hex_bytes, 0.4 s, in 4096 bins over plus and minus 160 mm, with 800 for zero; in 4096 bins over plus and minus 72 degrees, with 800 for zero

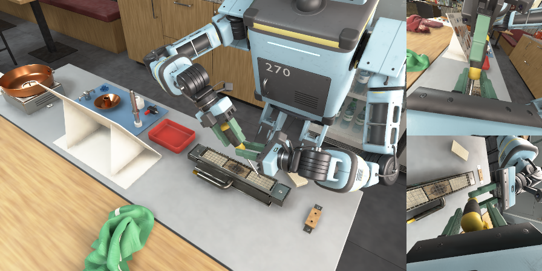R 81 574 619, 55 74 -39, 60 -67 -44, 55. L 110 600 607, -79 26 56, 58 0 82, 27. Base. Camera 802, -1 67 74, 100 1 0

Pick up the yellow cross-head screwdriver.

8567F08288337FE7FEFF37F87FE8027FE80A7F8FFF800800800
